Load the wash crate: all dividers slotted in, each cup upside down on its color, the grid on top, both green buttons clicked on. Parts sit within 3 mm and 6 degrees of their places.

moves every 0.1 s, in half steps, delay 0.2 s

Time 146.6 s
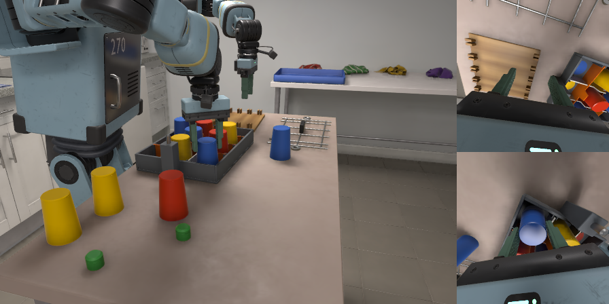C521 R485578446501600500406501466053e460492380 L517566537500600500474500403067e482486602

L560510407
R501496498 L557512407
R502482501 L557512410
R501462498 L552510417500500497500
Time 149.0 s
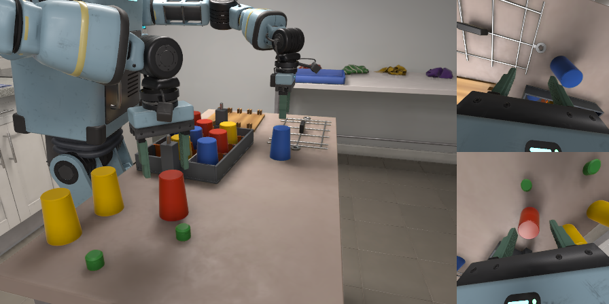C521 R468570395501600501413501451067e406495353 L542571497501600500474500403067e494496556

B498529445
B498532438
B498532436
B498530439
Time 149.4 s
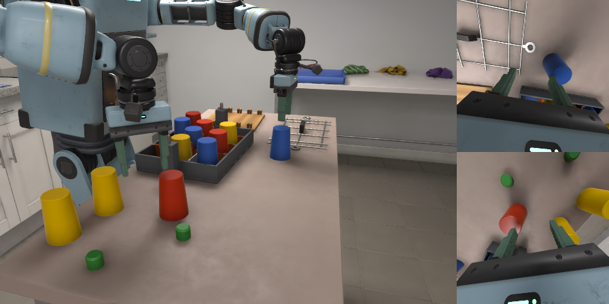C521 R456570397501600501408501462067e389495362 L541571489501600500463500407067e500496553

B498526447
B498521458
B498513474
B499505489
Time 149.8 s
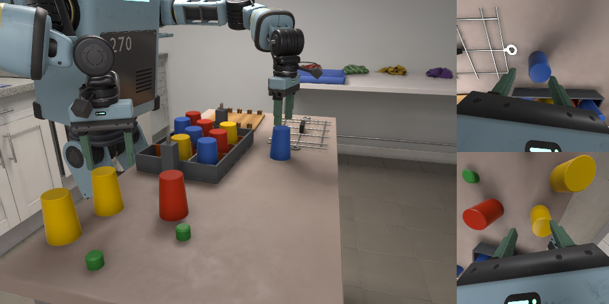C521 R437570402501600500402501479067e365495380 L538571478501600500446500416067e510496548

hold
hold
hold
hold
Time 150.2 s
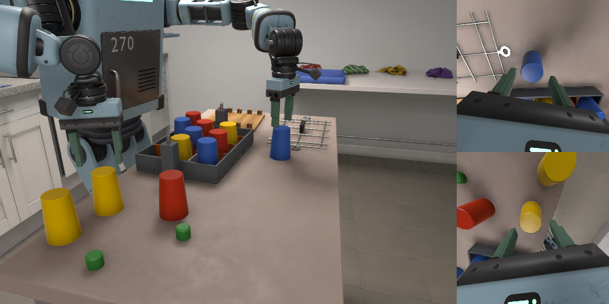C521 R432570404501600500401501484067e359495385 L536571475501600500442500418067e512496546

hold
hold
hold
L502510501
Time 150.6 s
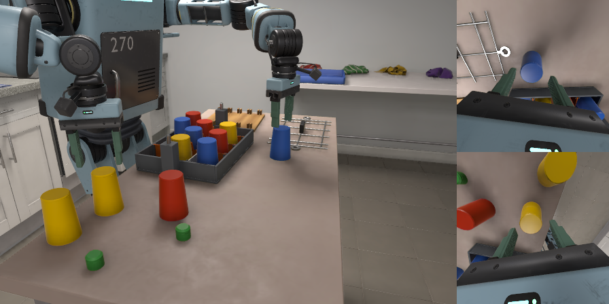C521 R433570404501600500401501484067e360495385 L536571475501600500442500418067e512496546

L500520503
L500532503
L500538503499500502500
L500536503
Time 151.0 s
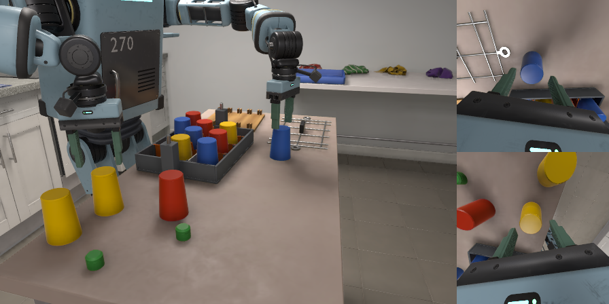C521 R432570404501600500401501484067e360495385 L536573475501600500442500418067e512498546

L502526501
L500512500
hold
L500500500
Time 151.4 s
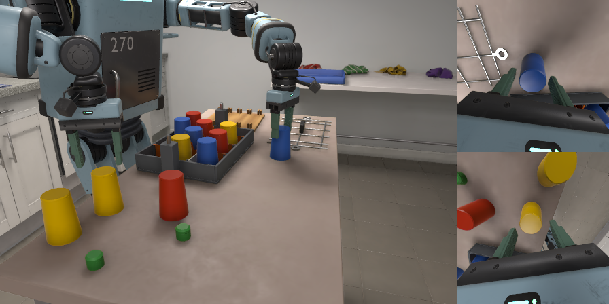C521 R433570404501600500401501484067e360495385 L537580476500600499442499418067e511502546

L500500500500500500482
hold
hold
hold
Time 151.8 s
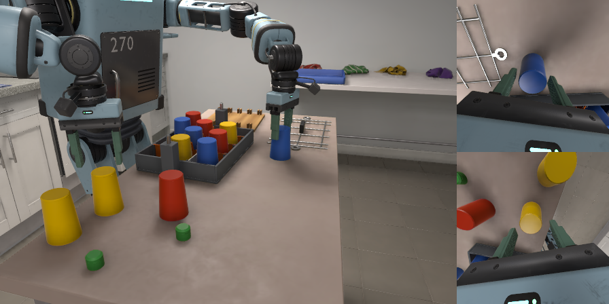C521 R433570404501600500401501484067e360495385 L536580476500600499442499418057e511502546

L500498500
L500486500
L495470504
L479450514500502500500
L459438529502506501500
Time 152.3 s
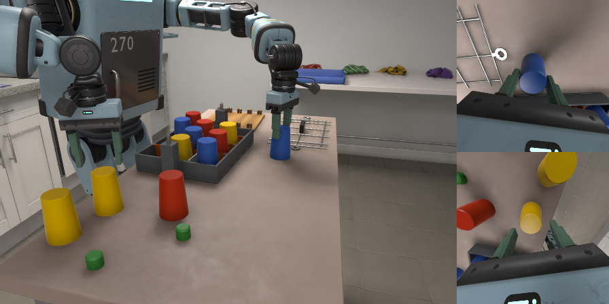C521 R433570404501600500401501484067e360495385 L536579476500600499442499418053e511502546

L440446544502510501500
L424464555502512501500
L416474559502512501500
L418474560499512502500e510462559
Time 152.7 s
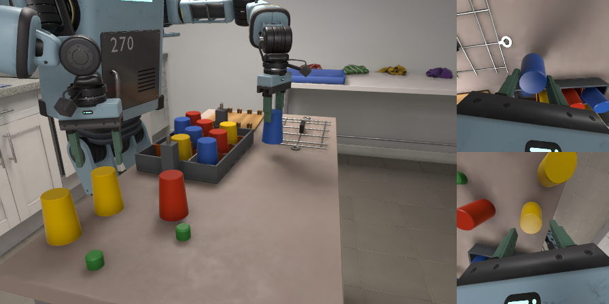C521 R433570404501600500401501484067e360495385 L529568481500600499439500421053e515492555

L420476557499512502500
L431480550502512501500
L450492535502508501500
L472502519502504501500
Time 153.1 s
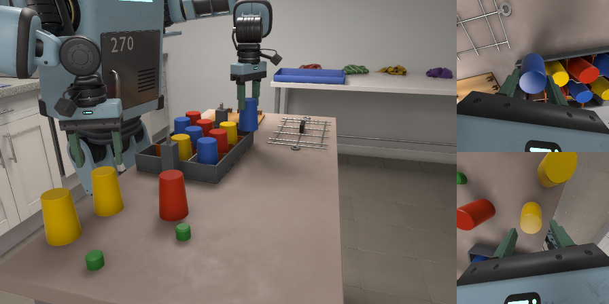C521 R433570404501600501401501484067e360495385 L512563493500600499432499426053e517485568

L489506507
hold
hold
hold
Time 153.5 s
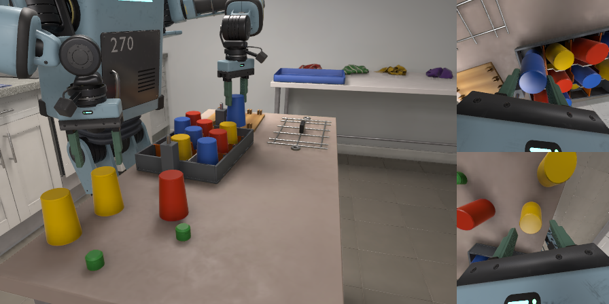C521 R433570404501600500401501484067e360495385 L504562498500600500429500429053e517484571

L500512500
R500502500 L501526498
R503510500 L503540500
R506520499 L503550500497500500500
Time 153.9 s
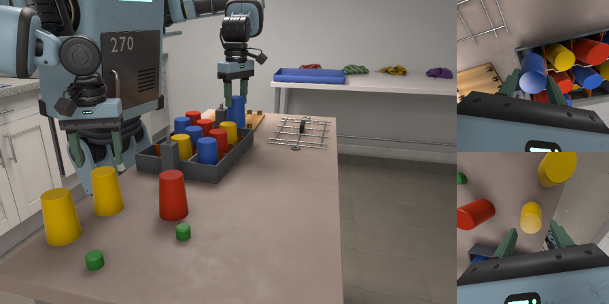C521 R432570404501600500401501484067e360495385 L504564498500600500429500429053e517484571

R506530499499498502500 L502552501
R504538498 L500546500
R501534498 L500536500
R500526500 L498528499e497508490
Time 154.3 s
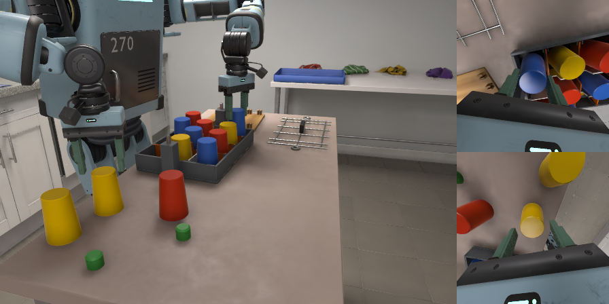C521 R433575404500600500401500483067e362496385 L505574498500600499429499429053e518490570

R500514500 L498514499e498500493
hold
hold
R500500500
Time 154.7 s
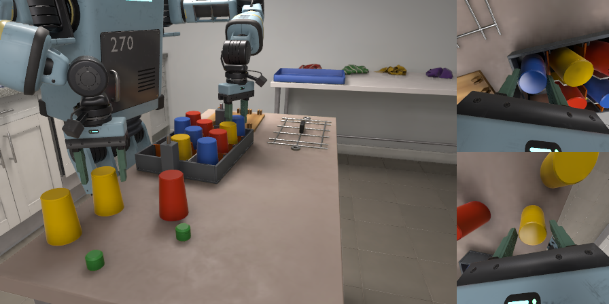C521 R434580404500600500401500483067e365496384 L505579498500600499429499429053e518492568

R500500500498500499482 L500502503500500500510
L500502503500500500508
L500500500
hold
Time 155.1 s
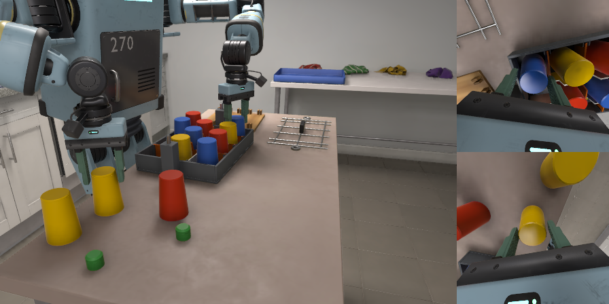C521 R434580404501600499401501483054e364496384 L505579498500600499429499429063e518493569

R500496500 L501496498
R500484500 L500482500
R502464501 L500464500
R504436508 L502444501500498500500
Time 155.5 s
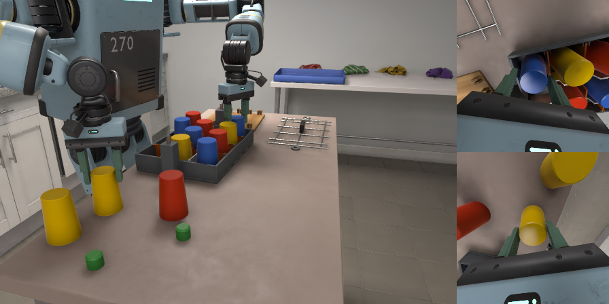C521 R434580404501600499401501483053e364496384 L505578498500600499429499429061e518493569

R511412516 L505436504502494501500
R518404529 L517450508500484500500
R524408544502500501500 L526476515500474500472
R533422561e556464493 L535498520500468500500
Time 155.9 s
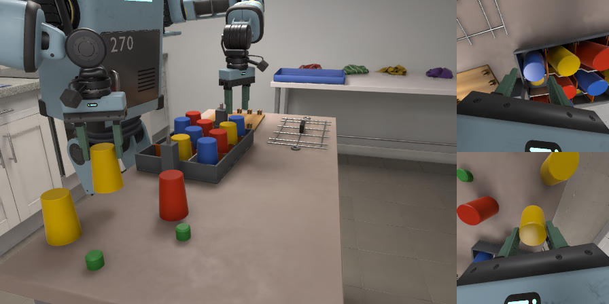C521 R435564406501600499401501483053e362495385 L506567499500600499432499427061e518487571

R543436574e575454492 L540508524500464500500
R548456585 L540514524500462500500
R550472592 L541512522500460500500
R550490595 L538514522502460501500
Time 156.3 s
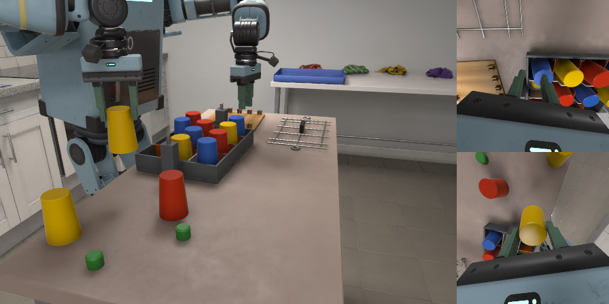C521 R442549420501600499401501483053e372487383 L513566503500600499451499413033e518486576

R552498596e618468521 L540512521501460498500
R552500596e619470529 L538512522501462498500
R552502596e619476539 L540512524500462500500e501500516
R552504596e613486547 L540514524500462500500
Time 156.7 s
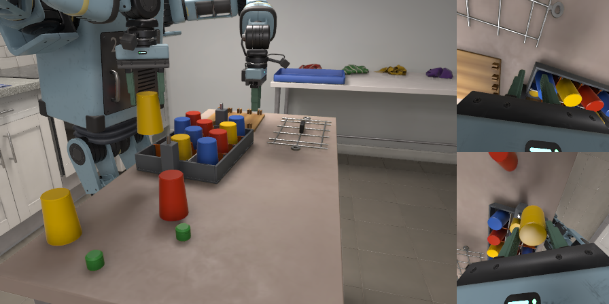C521 R453547441500600499401500483053e396480386 L522569508501600499479500402033e518488581

R555500596e608486556 L542506520498462499500
R552502596e602490564 L538512522500460500500
R552504596e597494571 L537516524500460500500
R552500596 L540508521500462500500
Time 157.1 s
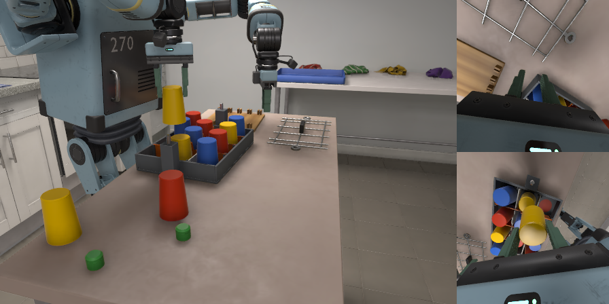C521 R464547461500600500401500483053e421475396 L530571513500600499508499400033e518488584

R550504595 L538514522500462500500
R552500596 L541512522501462498500
R552502596 L540512524501460498500
R550512592 L540514524500460500500
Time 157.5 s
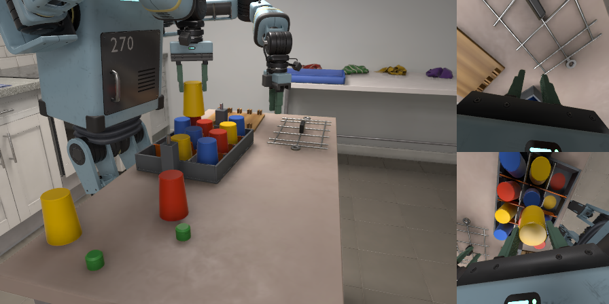C521 R475548482500600500401500483053e441475412 L539574517501600499536499407033e518490587

R546524584 L538512522500462500500
R536542564 L538512522500462500500
R522556540e526528545 L538512522500462500500
R511554519 L540512521501462498500
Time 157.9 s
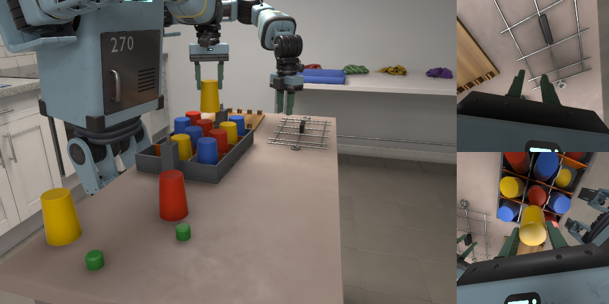C521 R485551502500600500401500483053e454479431 L547577523500600500562500421033e518492588

R505540506 L540510521501462498500
R500522500 L538512522500462500500
L538512522500460500500
L540512521500462500500
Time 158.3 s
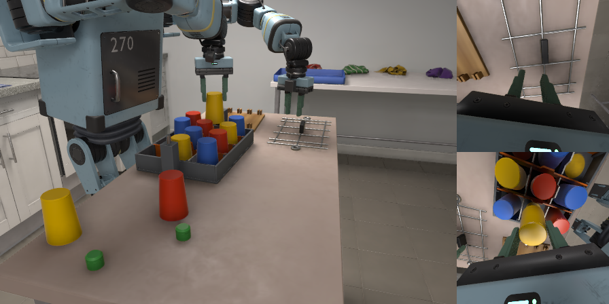C521 R487562506500600500401500483053e458484438 L556579527501600501582500442033e518495589

L535512520500466500500
L525516514501476498500
L515516507500486497500
L508512503
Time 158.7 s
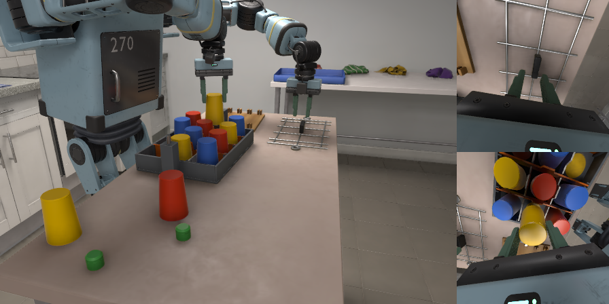C521 R487562506501600500401501483053e458485437 L563582532500600500594500466033e518498588

L503506502500498500500
hold
hold
R500512500
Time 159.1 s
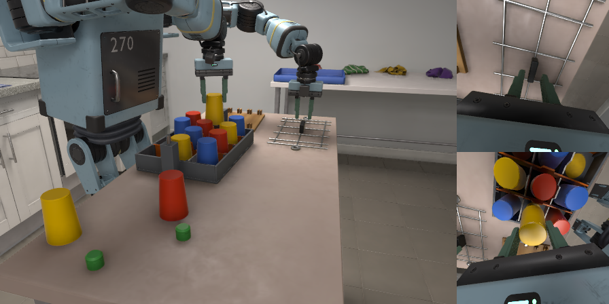C521 R487562505501600500401501483053e458485437 L565584533501600500595500470033e518499587

R499526502498500499500
R499540502
R500550503
R499552502
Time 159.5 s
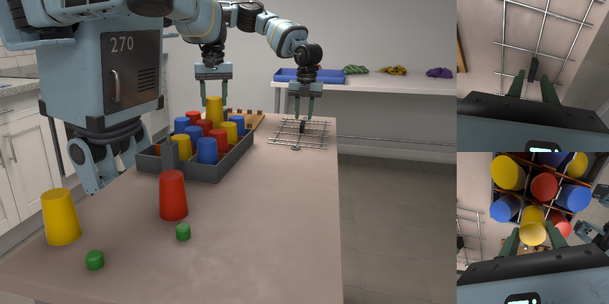C521 R487566506501600499401501483053e458486438 L565584533501600501595500470033e518499587

R499546502
R500536500
R500526500
R498514499
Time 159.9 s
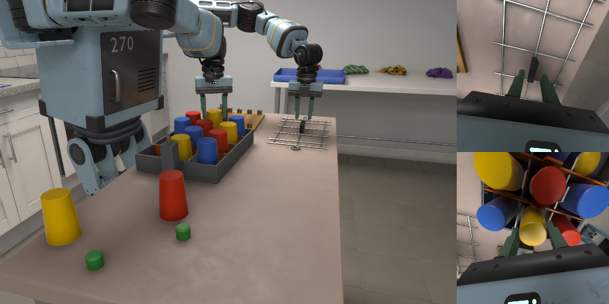C521 R487576506501600499401501483053e459492440 L565584533501600501595500470033e518499587

R500504500500500500510
R500502500500500500508
R500498500
R500484500
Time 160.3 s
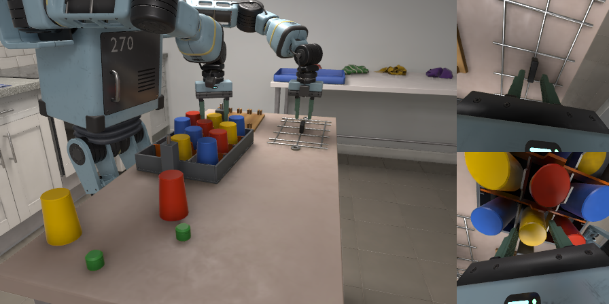C521 R487579506501600499401501483063e459495440 L565584533501600501595500470033e518499587

R500464497
R498438486
R495418471
R492420445
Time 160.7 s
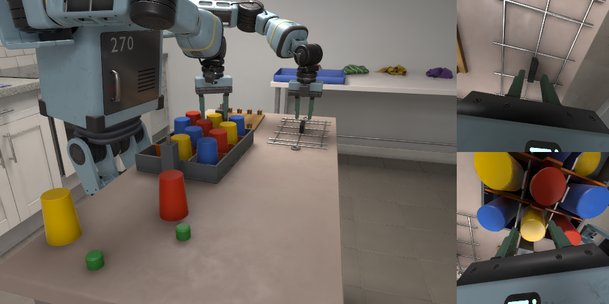C521 R487573505501600499401501483061e459493439 L565584533501600501595500470033e518499587

R487436422500500500506
R484466404e452470422
R483488395e446482420
R481506394e441496419
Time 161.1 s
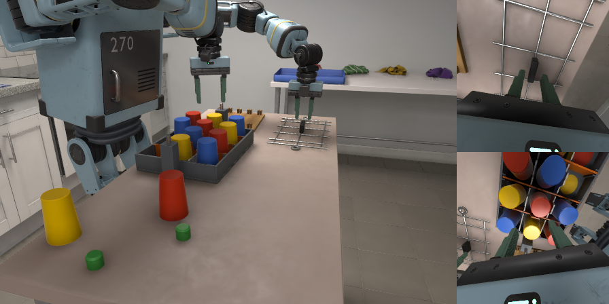C521 R485558492502600499401502483067e453483428 L565584533501600501595500470033e518499587

R481512391e438504424
R480514393
R481514394 L500498500
R481516394
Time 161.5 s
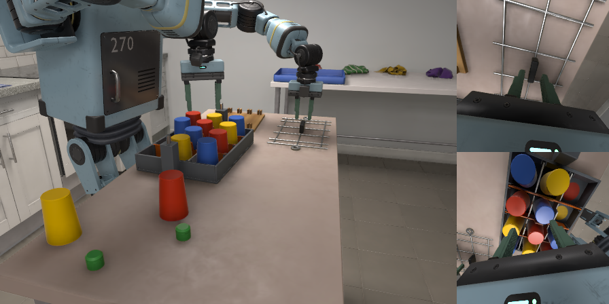C521 R481559469501600500401501483067e441481410 L565584533501600501595500470033e518499587

R482516392
R481514394e429506455
R481514391e430506460
R482514392e431508464
